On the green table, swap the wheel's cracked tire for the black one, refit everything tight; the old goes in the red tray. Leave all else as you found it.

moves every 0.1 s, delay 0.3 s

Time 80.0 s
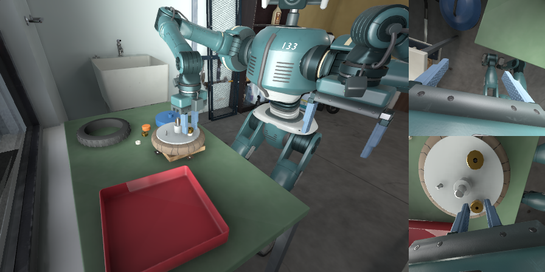C531 R492583397500600500580500560031e468506465 L571557342500600500436500577110e642525333

hold
R500500500500500500493
hold
hold
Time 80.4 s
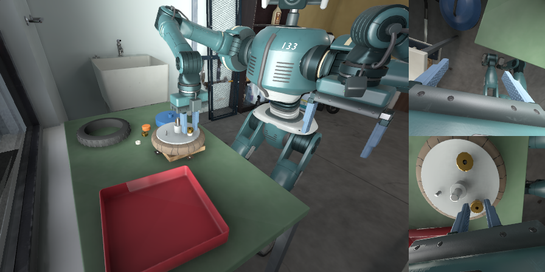C531 R492583397500600500583500556024e468505465 L571557342500600500436500577110e642525333

R500500500500500500493
R500500500500500500504
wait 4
R500500500500477500500e500500500
R500500500500453500500
R500500500500444500500
R500500500500444500500
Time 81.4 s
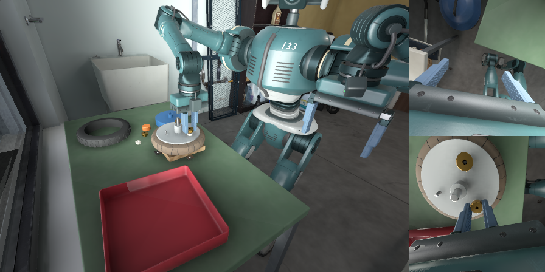C531 R492583397500600500581500559022e468505465 L571557342500600500436500577110e642525333

R500500500500443500500
R500500500500443499500
R500500500501444499500
R500500500501444500500e499505499
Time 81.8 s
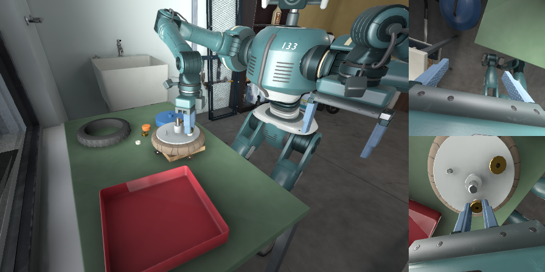C531 R492583397500600500512500599022e466509466 L571557342500600500436500577110e642525333

R501500500500444500500
R500500500500443500500
R500500500500443500500
R500500500501443500500
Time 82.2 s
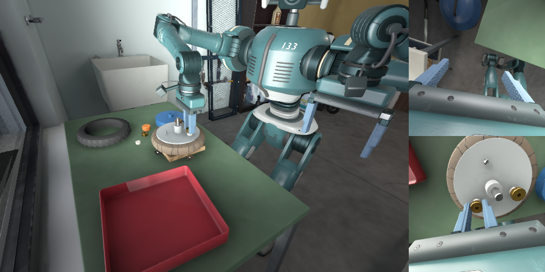C531 R492583397500600500435500576022e465512466 L571557342500600500436500577110e642525333

R500500500501444500500e499504500
R500500500500444499500
R500500500500443499500
R500500500501443499500
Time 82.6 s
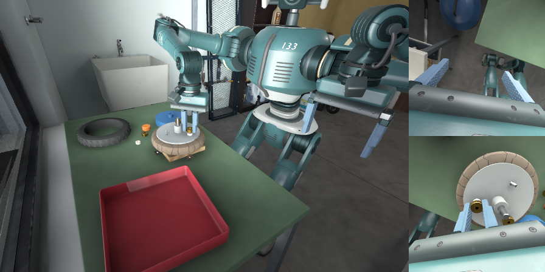C531 R492583397500600500400500501022e465515466 L571557342500600500436500577110e642525333

R500500500501443500500e499503501
R500500500500443500500
R500500500500444499500
R500500500501444499500
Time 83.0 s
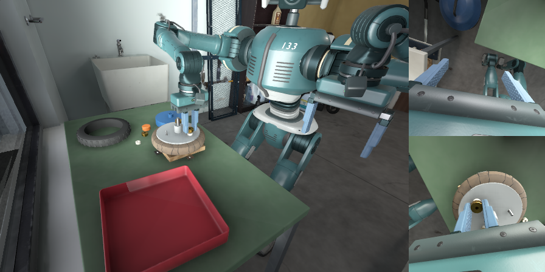C531 R492583397500600500432500427022e464517466 L571557342500600500436500577110e642525333

R500500500501443500500e500502499
R500500500500443500500
R500500500501443499500
R500500500501444500500
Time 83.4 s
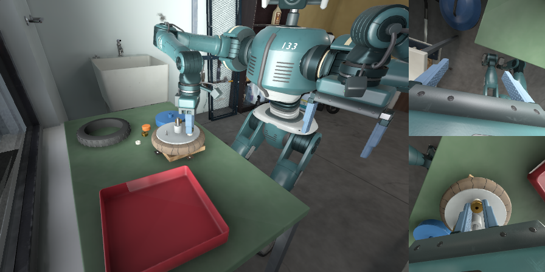C531 R492583397500600500508500400022e464519467 L571557342500600500436500577110e642525333

R500500500500444500500
R500500500500443500500e500501500
R500500500500443500500
R500500499500447500510
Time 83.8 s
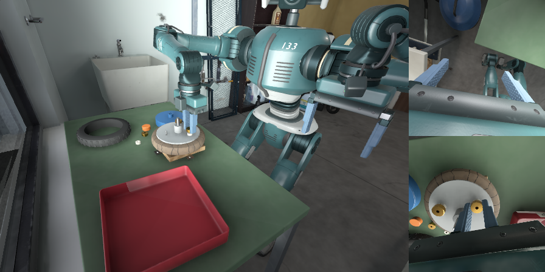C531 R492583398500600500579500439022e463521467 L571557342500600500436500577110e642525333

R500500499500466500508
R500500500501488500500
hold
R500500500500504500500
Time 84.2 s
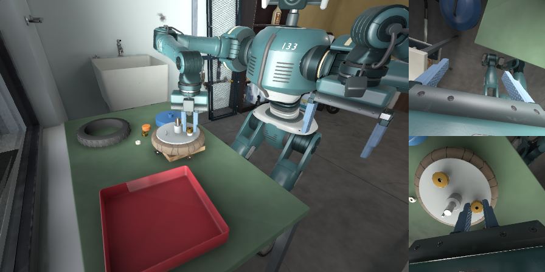C531 R492582397500600500599500512031e463522467 L571557342500600500436500577110e642525333

R500500500500523500500
R500500500500544500500
R500500500500554500500e500496501
R500500500499556501500
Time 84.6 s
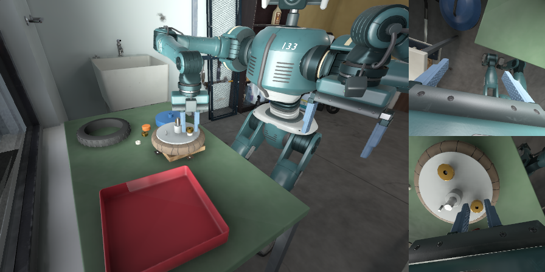C531 R492582397500600500599500511030e463522467 L571557342500600500436500577110e642525333

R500500500500556501500
R500500500500556500500e501495499
R500500500500557500500
R500500500500556500500
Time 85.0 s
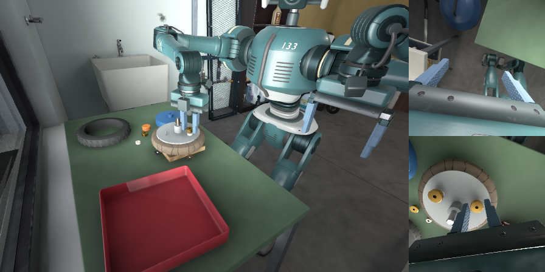C531 R492583397500600500578500437030e464521467 L571557342500600500436500577110e642525333

R500501500500557500500
R500500500500557501500
R500500500500556501500e501494500
R500500500499556501500
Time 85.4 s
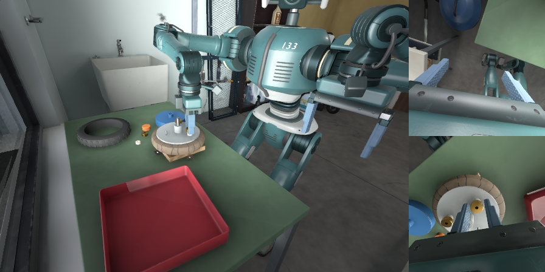C531 R492583397500600500506500400030e464519466 L571557342500600500436500577110e642525333

R500500500499557501500
R500500500500557500500e501493501
R500500500500557500500
R500499500500556500500
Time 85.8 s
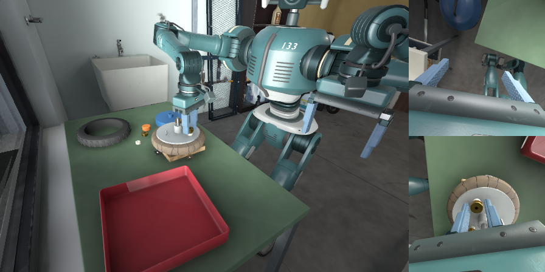C531 R492583397500600500430500428030e464517466 L572557342500600500436500577110e642525333

R500500500500556500500
R500500500500556501500
R500500500500557501500e502492499
R500500500500556500500
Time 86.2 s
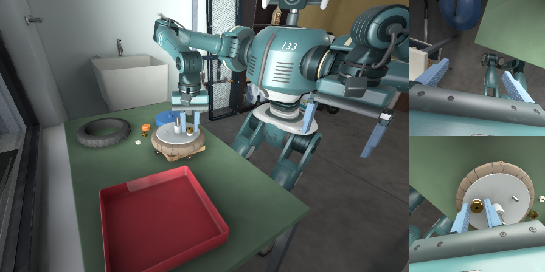C531 R492582397500600500400500504030e465515466 L571557342500600500436500577110e642525333

R500500500499556500500
R500500500500556501500
R500499500500557501500e503490499
R500500500500557500500
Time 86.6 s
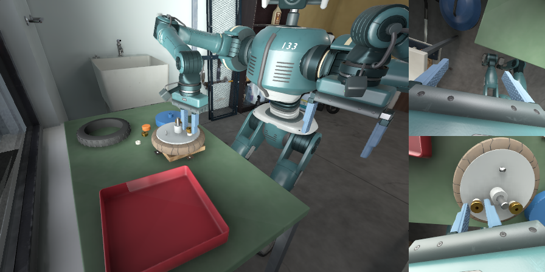C531 R492583397500600500436500577030e465512466 L571557342500600500436500577110e642525333

R500500501500556500500
R500500500500556500500
R500500500500556500500e504489499
R500500500500552501500
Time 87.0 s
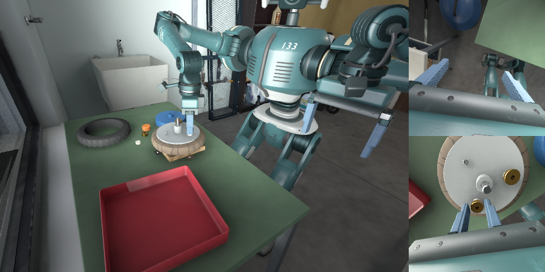C531 R492583397500600500514500599030e467509466 L572557342500600500436500577110e642525333

R500500500500533500500
R500500500500513500500
hold
R500500500500500500493
